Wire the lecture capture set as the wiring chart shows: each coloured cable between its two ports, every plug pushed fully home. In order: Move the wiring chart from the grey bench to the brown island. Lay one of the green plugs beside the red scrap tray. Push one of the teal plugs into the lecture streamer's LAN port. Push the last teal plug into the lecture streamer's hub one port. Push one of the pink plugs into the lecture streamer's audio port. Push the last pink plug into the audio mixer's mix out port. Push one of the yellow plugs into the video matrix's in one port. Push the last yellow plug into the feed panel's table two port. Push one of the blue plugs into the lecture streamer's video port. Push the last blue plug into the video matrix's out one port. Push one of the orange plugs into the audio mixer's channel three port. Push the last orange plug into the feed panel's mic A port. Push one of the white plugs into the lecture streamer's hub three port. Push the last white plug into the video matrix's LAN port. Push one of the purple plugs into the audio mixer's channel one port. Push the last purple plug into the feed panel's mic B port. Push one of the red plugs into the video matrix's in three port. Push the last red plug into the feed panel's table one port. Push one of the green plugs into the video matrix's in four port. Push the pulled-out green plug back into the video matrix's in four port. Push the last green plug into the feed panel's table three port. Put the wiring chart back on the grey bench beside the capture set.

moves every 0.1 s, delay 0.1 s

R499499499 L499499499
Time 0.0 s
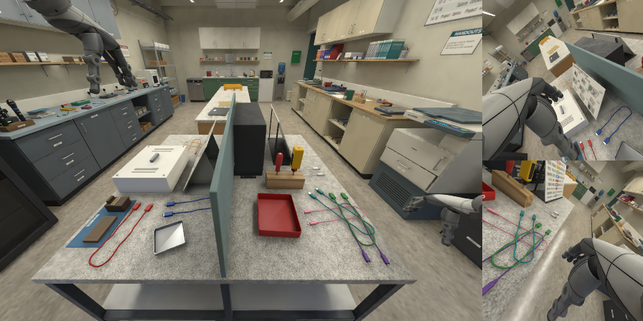C532 R652613334500600500504500600104t509490633i525612635m507613635r489613631e645602231 L422512365500600500496500400104t509510633i525388635m506387635r489387631e369513289 E502532

R499498500
R498495504501499498500
R496490510503497496500 L499500498
R493484518506494494500e503493512
R490478526508492492500e505489516
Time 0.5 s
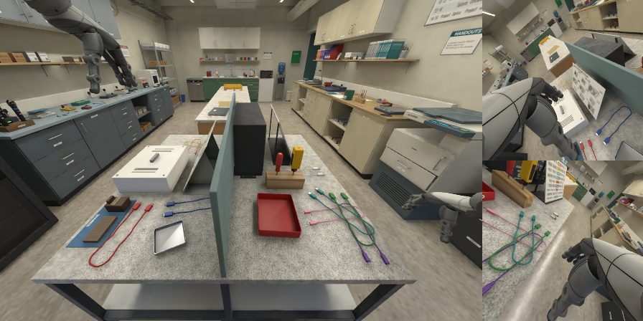C532 R651610337503600502501497600104t509490633i525612635m507613635r489613631e646601234 L422512365500600500496500400104t509510633i525388635m506387635r489387631e369513289 E502532

R487471533510491489500e506485520
R484464538513489486500e506482524
R480457541515487484500e506478526
R475449544517484482500e506474528
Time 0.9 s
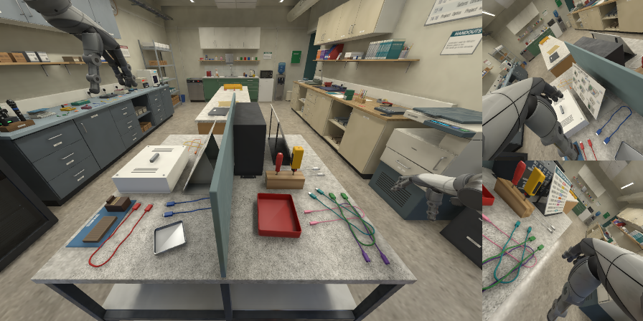C532 R646598353519596519485484598104t509490633i525612635m507613635r489613631e649592243 L422512365500600500496500400104t509510633i525388635m506387635r489387631e369513288 E502532

R470441544519483479500e506468528
R466434543521482476500e505465528
R462428539522480473500e504461527
R458423534523479471500e503458524
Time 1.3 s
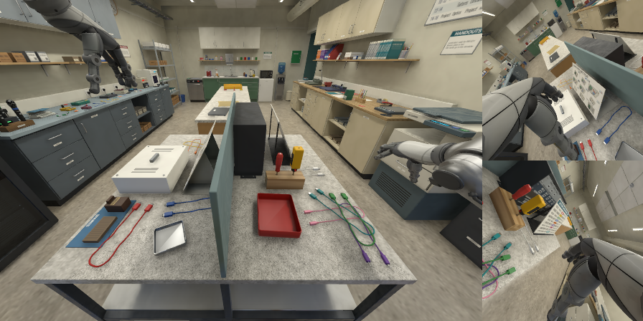C532 R635573373539578548455471584104t509490633i525612635m507613635r489613631e651577255 L422512365500600500496500400104t509510633i525388635m506387635r489387631e369513288 E502532

R454420527525479469500e502454520
R452418518526479467500e502450512
R451420509525478466500e501449507
R451423499525478464500e499448501
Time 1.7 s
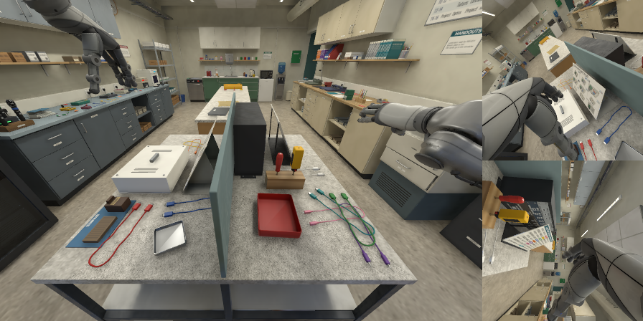C532 R617538385548536580421477557104t509490633i525612635m507613635r489613631e652556260 L422512365500600500496500400104t509510633i525388635m506387635r489387631e369513288 E502532

R452428489525479463500e498450495
R455436480524480463500e498453487
R460443473524481462500e497453480
R466450467524482460500e497459475
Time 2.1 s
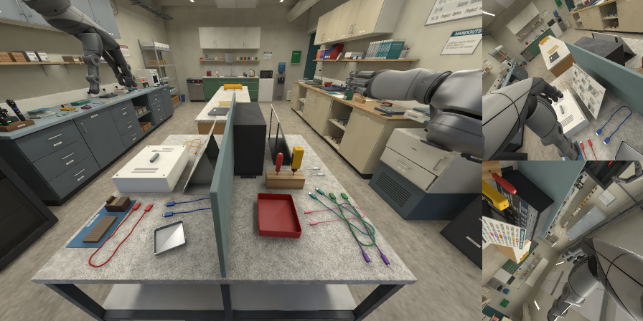C532 R599511382532491594405505532104t509490633i525612635m507613635r489613631e652540257 L422512365500600500496500400104t509510633i525388635m506387635r489387631e369513288 E502532

R471455461525484458500e497467472
R474459456529485453500e497474472
R475465453535486446500e497481474
R477475454539487439500e498487479
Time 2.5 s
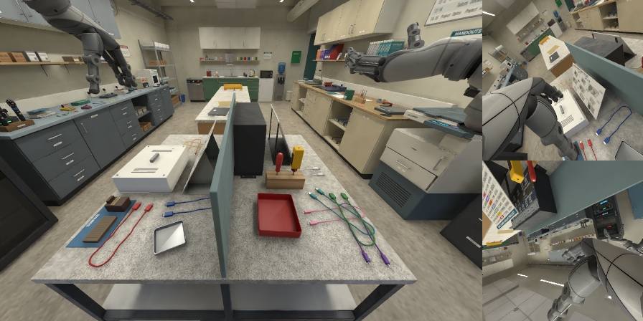C532 R585490367491449586418552523104t509490633i525612635m507613635r489613631e651525245 L422512365500600500496500400104t509510633i525388635m506387635r489387631e369513288 E502532

R480487457541488435500e498492485
R486501465539490434500e499495490
R495514473536492435500
R506522482531493438500
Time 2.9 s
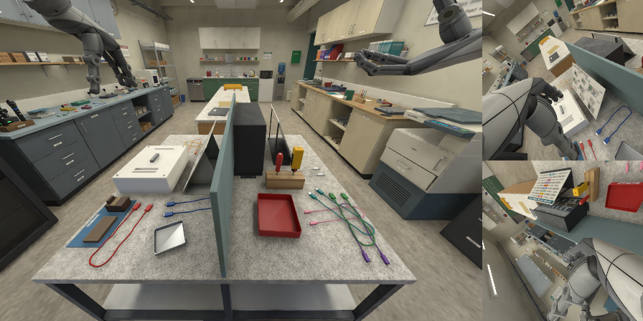C532 R574485349429449548478582554104t509490633i525612635m507613635r489613631e650521237 L422512365500600500496500400104t509510633i525388635m506387635r489387631e369513289 E502532

R516528488525494442500
R525530493520496447500
R533529496515497451500
R538526498510498455500
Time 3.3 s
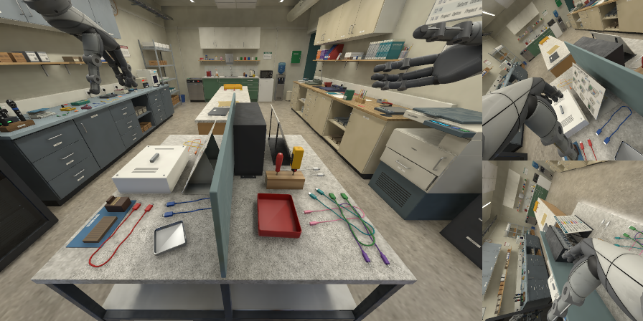C532 R579499343406508532532550581104t509490633i525612635m507613635r489613631e650521233 L422512365500600500496500400104t509510633i525388635m506387635r489387631e369513288 E502532

R540523499507499460500
R539519498504500466500e502501501
R536515497502500471500e501503502
R534511497501501474500e501502503
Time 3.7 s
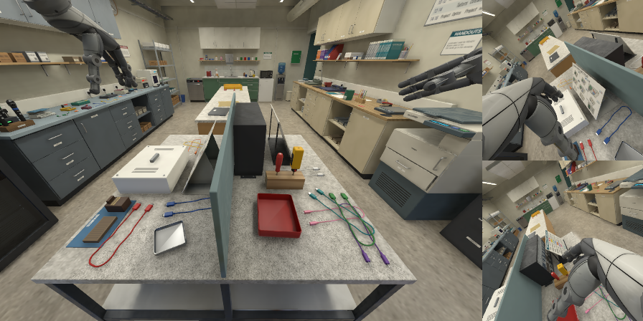C532 R596511342423555534549517585104t509490633i525612635m506613635r489613631e649520231 L422512365500600500496500400104t509510633i525388635m506387635r489387631e369513289 E502532

R528509497499501480500
R519505497499501487500
R511503498499500492500
R504500499500500496500
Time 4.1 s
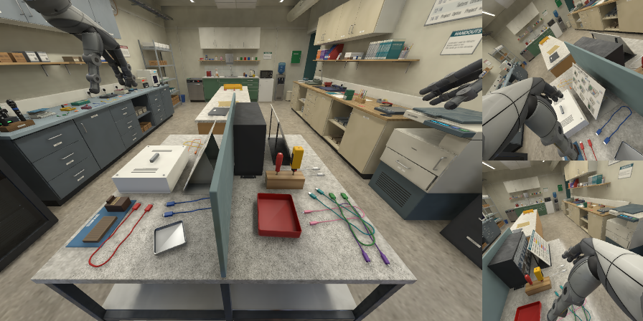C532 R609516341443575534553502585104t509490633i525612635m506613635r489613631e650521231 L422512365500600500496500400104t509510633i525388635m506387635r489387631e369513289 E502532

R500499499
hold
hold
hold
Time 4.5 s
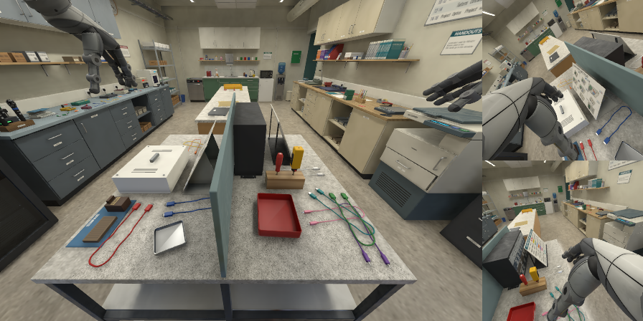C532 R610516341445577534553500585104t509490633i525612635m507613635r489613631e650521231 L422512365500600500496500400104t509510633i525388635m506387635r489387631e369513289 E502532

hold
R499499498
R498498497
hold
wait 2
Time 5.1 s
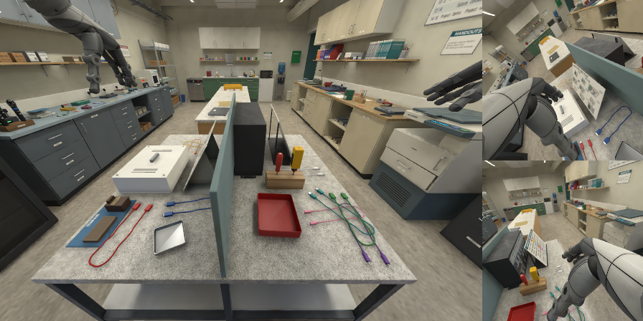C532 R610516341445577534553500585104t509490633i525612635m507613635r489613631e650521230 L422512365500600500496500400104t509510633i525388635m506387635r489387631e369513289 E502532

hold
Ri498500500m499490500r500496501
Ri495500500m498463491r499475499
Ri493500500m499442467r499439478
Ri494500499m501450450r500437450
Rm501474461r502462445
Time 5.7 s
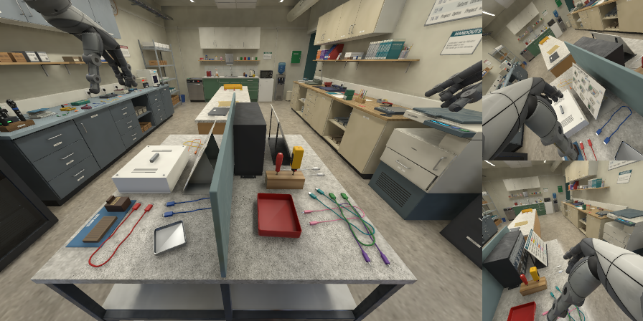C532 R610516341445577534553500585081t509490633i519612635m505562614r487565621e650521230 L422512365500600500496500400104t509510633i525388635m506387635r489387631e369513289 E502532

Rr502490464
Rr501501488
Rm500499494r500500495
Rr500500498
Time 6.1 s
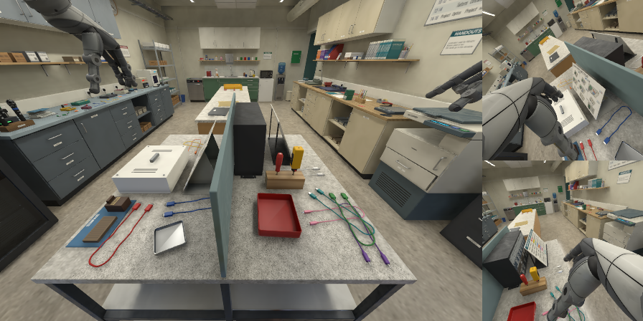C532 R610516341445577534553500585071t509490633i517608636m506547584r489544573e650521230 L422512365500600500496500400104t509510633i525388635m506387635r489387631e369513289 E502532

L498500499501499500500
L494501500503497500500
L488502502505494499500
L483502503508490499500
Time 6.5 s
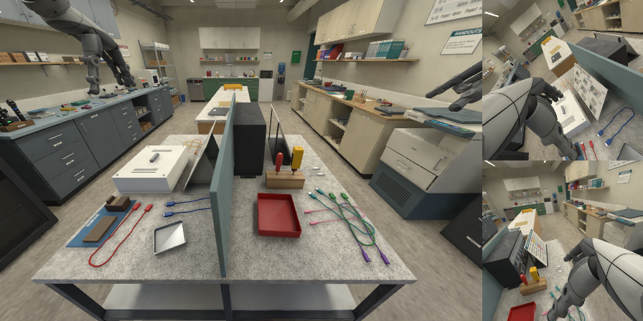C532 R610516341445576534553500585071t509490633i517608636m506547580r489543572e649521230 L421512366500600503499503400104t509510633i525388635m506387635r489387631e368513288 E502532

L479502503511488500500
L476502502514487500500
L475501501517488500500
L474498500520489501500
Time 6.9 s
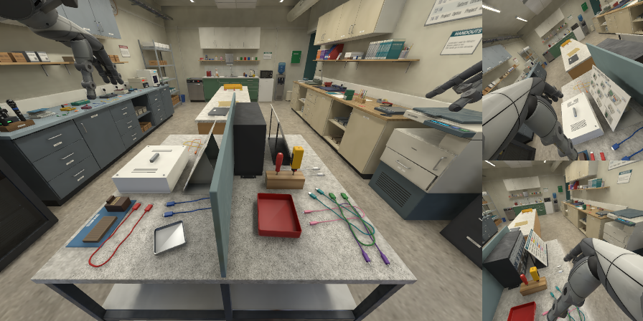C532 R610516341445576534553500585071t509490633i517608636m506547580r489543572e650521230 L411513368499597523518522404104t509510633i525388635m506387635r489387631e362517279 E502532

L476493499522492503500e485506468
L481486498524497507500e486504466
L488477496526503513500e488503467
L496469495526510520500e491503470
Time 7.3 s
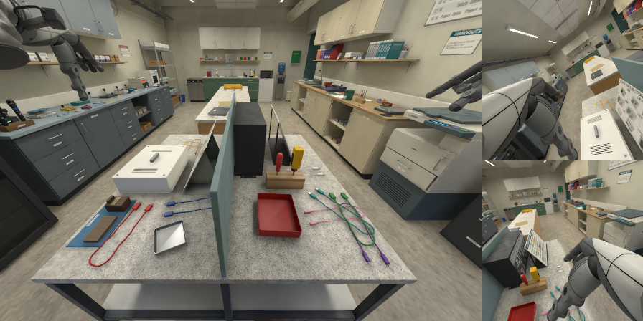C532 R610516341445576534553500585071t509490633i517608636m506547580r489543572e650521231 L403507370488583554519555419104t509510633i525388635m506387635r489387631e356519265 E502532

L504461495526516530500e493502472
L511454493527519542500e495501476
L517451490527519553500e496501480
L522453487527517561500e497501483
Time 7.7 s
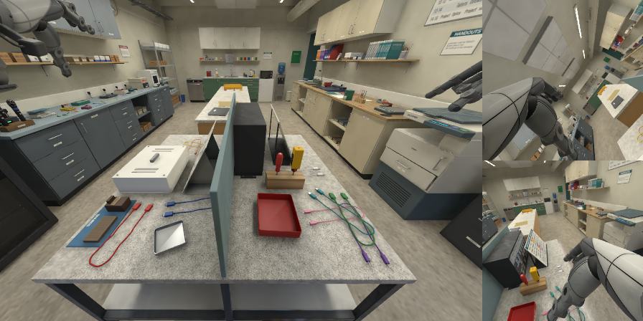C532 R610516341445577534553500585071t509490633i517608636m506547580r489543572e650521231 L406488368469544584462576447104t509510633i525388635m506387635r489387631e353520255 E502532

L527458483527514568500e498500485
L530465478529510572500
L532475474530507575500
L532486472531504576500
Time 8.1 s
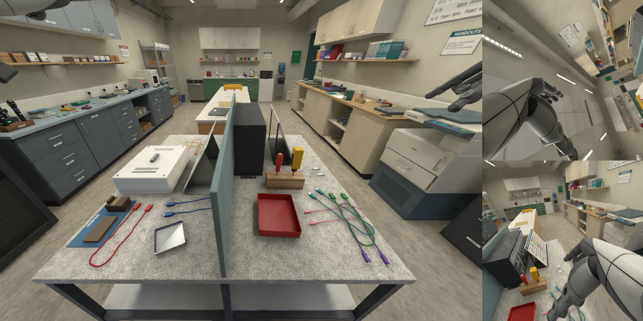C532 R610516341445577534553500585071t509490633i517608636m506547580r489543572e650521231 L417472362470481594407528476104t509510633i525388635m506387635r489387631e353520250 E502532

L529494470532502575500
L524501470533501572500
L518508471533500569500e498505487
L512513472532500566500
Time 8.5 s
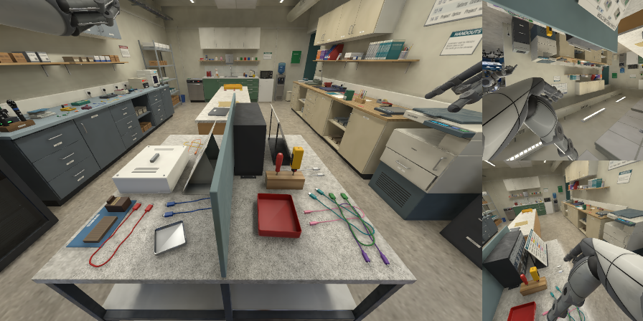C532 R610516341445576534553500585071t509490633i517608636m506547580r489543572e650521231 L431470347530433567432435466104t509510633i525388635m506387635r489387631e352521241 E502532

L505517475531500564500
L499522478529501561500
L494526480526502558500e499505488
L487529482523502555500e499507489
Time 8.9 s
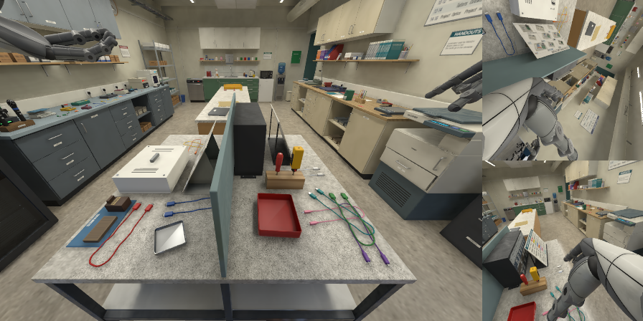C532 R610516341445577534553500585071t509490633i517608636m506547580r489543572e650521231 L434481337582460542498426433104t509510633i525388635m506387635r489387631e351523235 E502532

L481531485519502552500e499507490
L475531487515503549500e499506490
L472530489512503546500e500504492
L469529490509503542500e500505492
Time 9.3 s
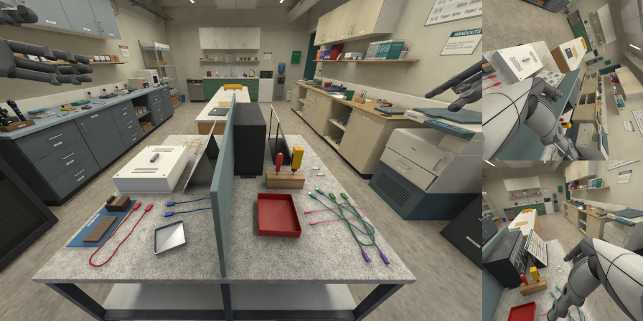C532 R610516341445577534553500585071t509490633i517608636m506547580r489543572e650521231 L426495332593509535535454419104t509510633i525388635m506387635r489387631e351526231 E502532

L468527490506504539500e500504493
L468524489504504534500e500505494
L469520489502503530500
L471517490500503526500
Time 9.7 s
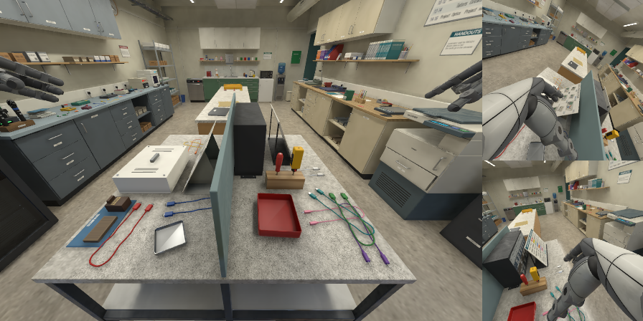C532 R610516341445577534553500585071t509490633i517608636m506547580r489543572e650521231 L412508328578552534548484413104t509510633i525388635m506387635r489387631e351529227 E502532

L475514491499502521500
L480511492499502517500
L484508494499502513500e499504500
L489505495499501509500
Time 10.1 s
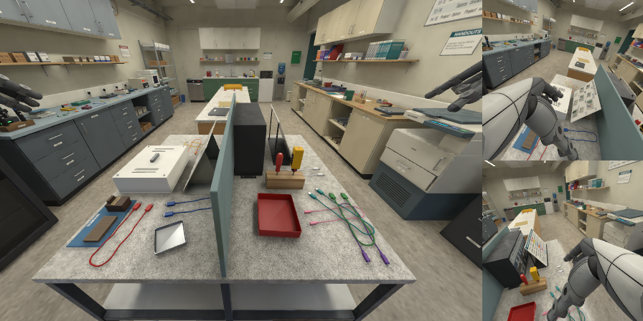C532 R610516341445577534553500585071t509490633i517608636m506547580r489543572e650521231 L400515325560574531547499412104t509510633i525388635m506387635r489387631e351530224 E502532

L495502497
L498500498499500502500
hold
hold
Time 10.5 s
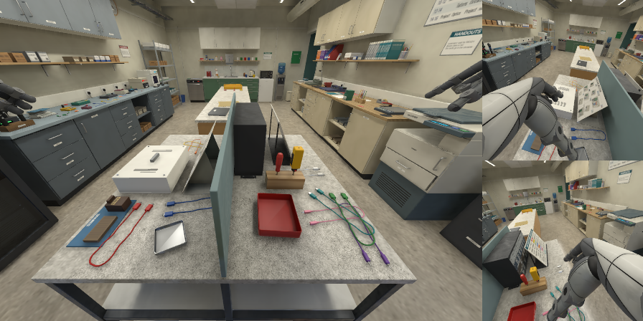C532 R610516341445577534553500585071t509490633i517608636m506547580r489543572e650521231 L399516324557577530547500412104t509510633i525388635m506387635r489387631e351530224 E502532

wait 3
L501499498
hold
L500499498
hold
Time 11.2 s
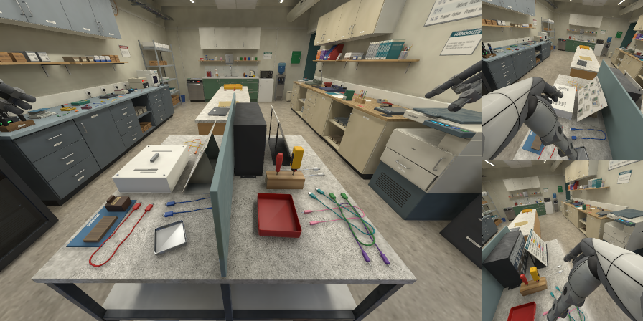C532 R610516341445577534553500585071t509490633i517608636m506547580r489543572e650521231 L399516324557577530547500412104t509510633i525388635m506387635r489387631e351530224 E502532

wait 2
Li498500500m499510500r500504501
Li495500500m499537491r499525499
Li493500500m499558467r499561478
Li494500500m501550450r500563450
Lm501526461r502538445
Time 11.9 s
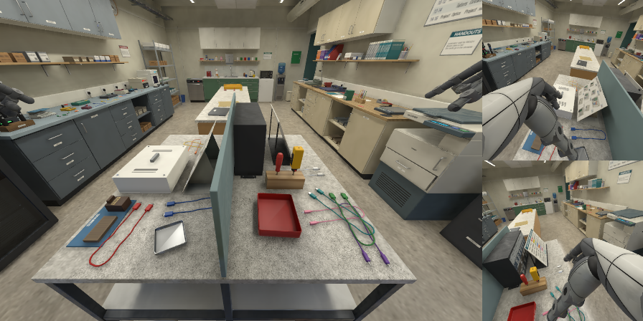C532 R610516341445577534553500585071t509490633i517608636m506547580r489543572e650521231 L399516324557577530547500412087t509510633i520388635m506427624r487419629e351530224 E502532

Lm501507478r502510463
Lm500502492r501501489
Lr500500496
Lm500500498
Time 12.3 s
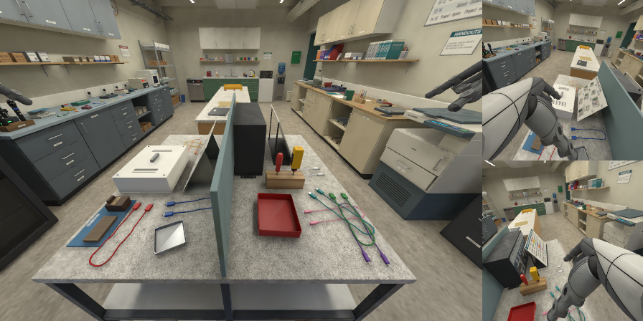C532 R610516341445577534553500585071t509490633i517608636m506547580r489543572e650521231 L399516324557577530547500412074t509510633i517388634m506453582r489457573e351530224 E502532

hold
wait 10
B500498500
B500492500
B500484500
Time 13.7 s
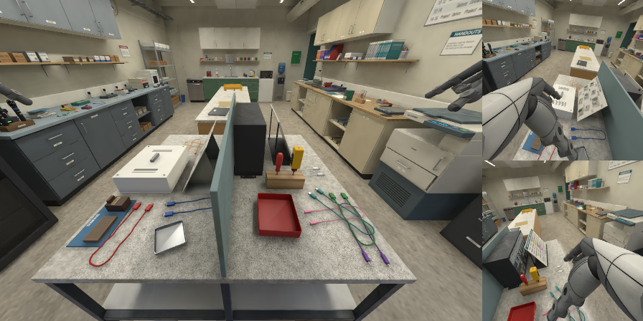C532 R610516341445577534553500585071t509490633i517608636m506547580r489543572e650521231 L399516324557577530547500412074t509510633i517388634m506453580r489457572e351530224 E502532

B499475501
B499467501
B499459501
B499453500
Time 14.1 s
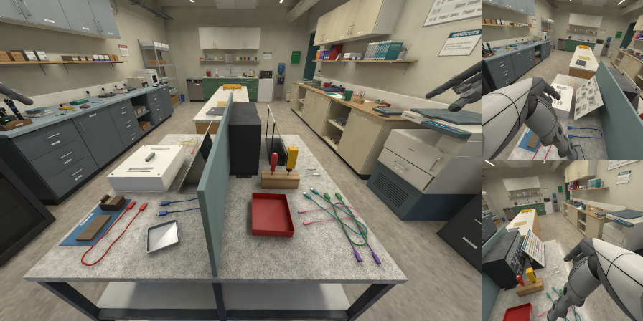C532 R610516341446577534553500585071t509490633i517608636m506547580r489543572e653521231 L399516324557577530547500412074t509510633i517388634m506453580r489457572e354530224 E502532

B498446501
B498441501
B499435501
B499432501
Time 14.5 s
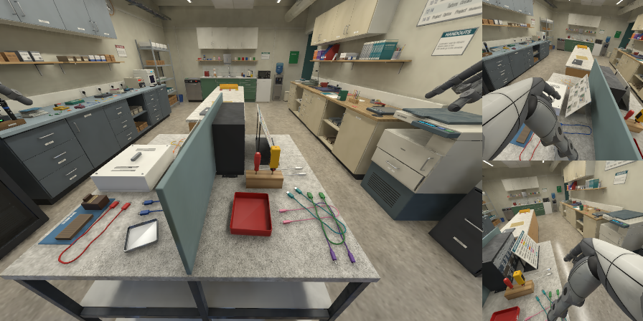C532 R610516341446577534553500585071t509490633i517608636m506547580r489543572e654521231 L399516324557577530547499412074t509510633i517388634m506453580r489457572e355530224 E502532

B498429501
B498427501
B498426501
B498425502
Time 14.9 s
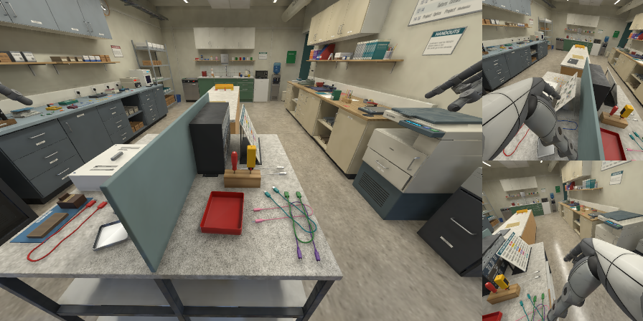C532 R610516341445577534553500585071t509490633i517608636m506547580r489543572e654521231 L399516324557577530547500412074t509510633i517388634m506453580r489457572e355530224 E502532

B498426502
B499429501
B499431501
B498435501
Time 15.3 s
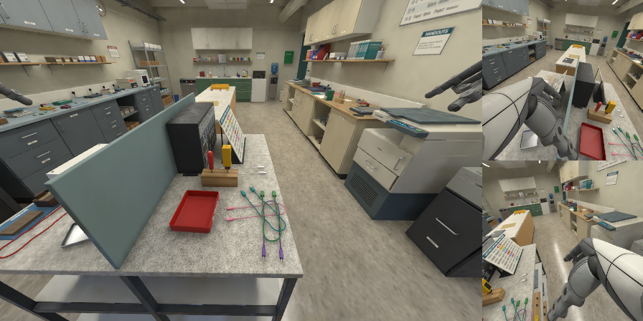C532 R610516341445576534553500585071t509490633i517608636m506547580r489543572e649521231 L399516324557577530547500412074t509510633i517388634m506453580r489457572e350530224 E502532

B498440501
B499446501
B499451501
B499458501
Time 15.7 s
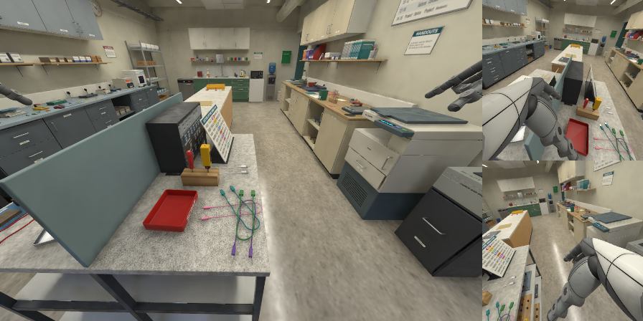C532 R610516341445576534553500585071t509490633i517608636m506547580r489543572e649521231 L399515324556577530547500412074t509510633i517388634m506453580r489457572e350530224 E502532

B499466501
B499474500
B499483500
B500491500
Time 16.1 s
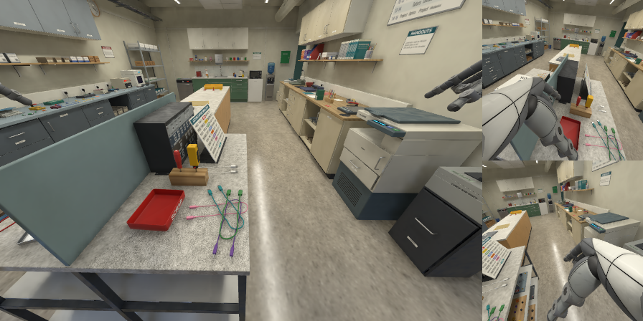C532 R610516341445576534553500585071t509490633i517608636m506547580r489543572e649521231 L398516324556577530547500412074t509510633i517388634m506453580r489457572e350530224 E502532

B500496502
B500495507
B500491514
B501485521
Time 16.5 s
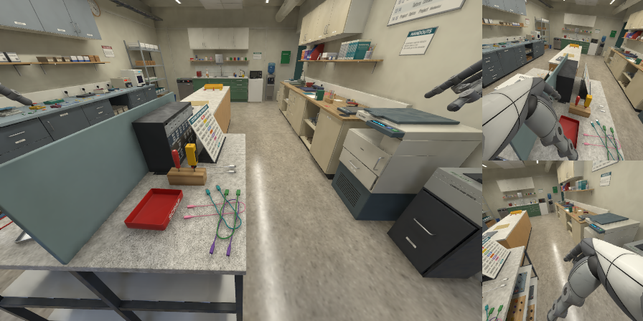C532 R610516341445577534553500585071t509490633i517608636m506547580r489543572e650521231 L399516324557577530547499412074t509510633i517388634m506453580r489457572e351530224 E502532

B501480528
B501475535
B501471542
B502467548
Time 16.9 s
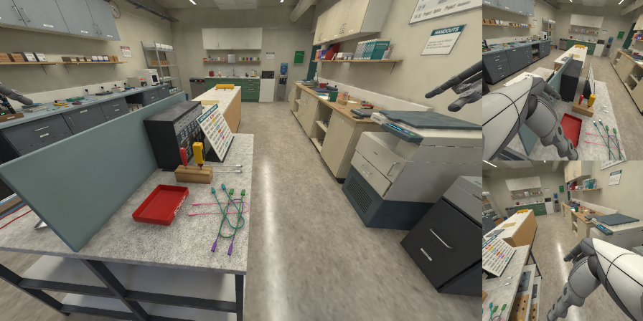C532 R610516341445577534553500585071t509490633i517608636m506547580r489543572e650521231 L399516324557577530547500412074t509510633i517388634m506453580r489457572e351530224 E502532

B503462554
B503458560
B503454565
B504451569
